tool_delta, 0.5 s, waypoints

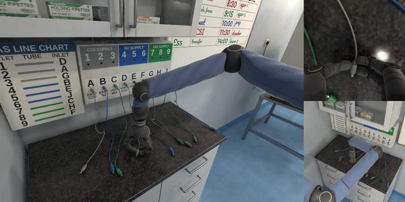R -32 641 609, -1 100 -6, 100 1 -6, 12, tips 0 -20 159, 15 14 160, -15 16 161. Base. Camera 644, 3 47 88, 100 -7 0

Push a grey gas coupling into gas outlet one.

R500500501500500500488t500510494i500491496m500493495 B500500500
